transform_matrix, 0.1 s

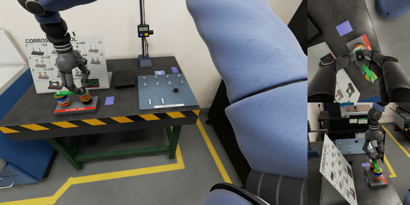R 757 87 127, 0 0 -100, -73 69 0, 16, tips 0 -19 176, 15 20 178, -15 19 177. Base. Camera 133 -33 531, 67 -27 -69, -38 -93 0
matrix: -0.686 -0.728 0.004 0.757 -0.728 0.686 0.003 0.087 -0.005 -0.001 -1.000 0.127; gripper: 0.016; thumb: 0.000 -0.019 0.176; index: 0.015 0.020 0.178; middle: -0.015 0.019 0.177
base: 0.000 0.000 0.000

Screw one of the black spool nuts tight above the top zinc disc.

matrix: -0.936 -0.353 0.003 0.755 -0.353 0.936 0.002 0.087 -0.004 0.001 -1.000 0.127; gripper: 0.002; thumb: 0.000 -0.009 0.172; index: 0.015 0.012 0.175; middle: -0.015 0.012 0.175
